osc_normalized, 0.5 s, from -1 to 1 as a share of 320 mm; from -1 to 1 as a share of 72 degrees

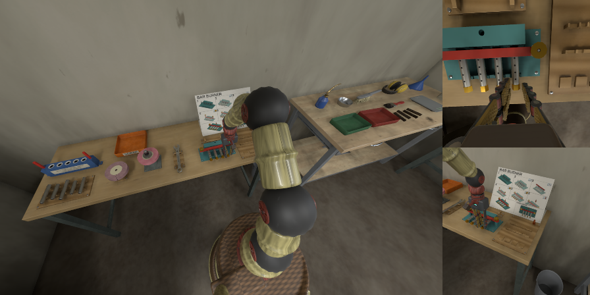R 578 -95 46, 1 0 -100, -9 -100 0, 27. Camera 50 162 841, 58 -23 -78, -36 -93 0

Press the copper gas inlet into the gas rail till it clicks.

[0.115, -0.186, 0.133, -0.002, -0.002, -0.001, 0.63]
